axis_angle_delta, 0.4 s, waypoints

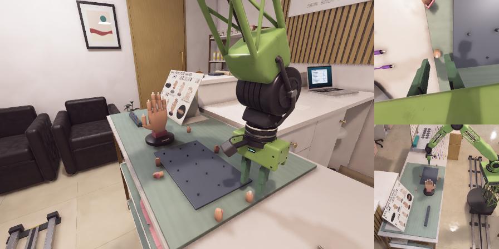R 862 -196 58, 0 0 -100, 10 99 0, 33. Base. Camera 525 -340 362, 61 70 -37, 74 -67 -3

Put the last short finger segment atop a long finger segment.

position: -0.2 0.2 -4.0; rotation: -0.56 -0.74 -0.38 0.1; gripper: 3.4
base: 0.0 0.0 0.0
